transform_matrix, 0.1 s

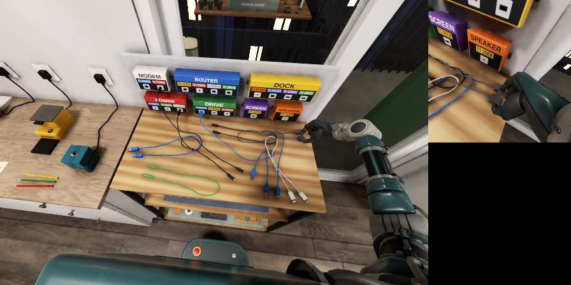R 597 -351 23, -4 38 -92, 99 12 0, 14, tips 15 27 125, 15 67 125, 6 43 74, -10 40 66, -22 39 60. Base. Head 6 57. Camera 123 2 664, 54 6 -84, 10 -100 0
matrix: -0.112 0.993 -0.044 0.597 0.917 0.121 0.380 -0.351 0.383 0.002 -0.924 0.023; gripper: 0.014; thumb: 0.015 0.027 0.125; index: 0.015 0.067 0.125; middle: 0.006 0.043 0.074; ring: -0.010 0.040 0.066; little: -0.022 0.039 0.060
base: 0.000 0.000 0.000
head: 0.099 1.000

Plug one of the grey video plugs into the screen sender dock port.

matrix: -0.112 0.993 -0.044 0.597 0.917 0.120 0.380 -0.352 0.382 0.002 -0.924 0.020; gripper: 0.013; index: 0.015 0.067 0.126; ring: -0.010 0.041 0.066; little: -0.021 0.039 0.060
